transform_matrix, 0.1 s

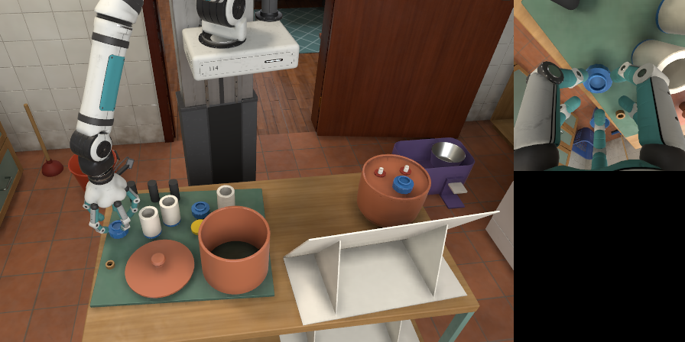R 449 -391 71, 0 0 -100, 100 -10 0, 60, tips 0 -38 146, 36 -12 146, 23 31 147, -22 31 147, -36 -11 146. Base. Camera 1265 -246 922, -71 21 -67, 28 96 1
matrix: 0.100 0.995 -0.001 0.449 0.995 -0.100 -0.001 -0.391 -0.001 -0.001 -1.000 0.071; gripper: 0.060; thumb: 0.000 -0.038 0.146; index: 0.036 -0.012 0.146; middle: 0.023 0.031 0.147; ring: -0.022 0.031 0.147; little: -0.036 -0.011 0.146
base: 0.000 0.000 0.000

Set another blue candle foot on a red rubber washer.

matrix: 0.100 0.995 -0.001 0.445 0.995 -0.100 -0.001 -0.391 -0.001 0.000 -1.000 0.047; gripper: 0.061; thumb: 0.000 -0.039 0.146
